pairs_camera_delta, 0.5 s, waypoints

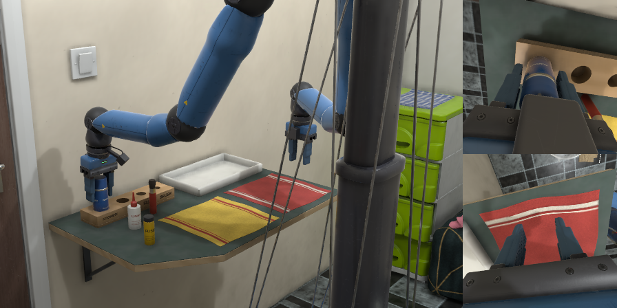R 227 16 2044, -1 95 31, 73 22 -65, 46. L -380 115 1766, -7 93 37, 66 -23 71, 52. Base. Camera 1547, 0 -95 -31

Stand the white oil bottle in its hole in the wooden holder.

R: position x=+0 y=+0 z=+0 | L: position x=+1 y=-11 z=-4 grip=+11 | base forward=+0 left=+0 turn_left=+0.0
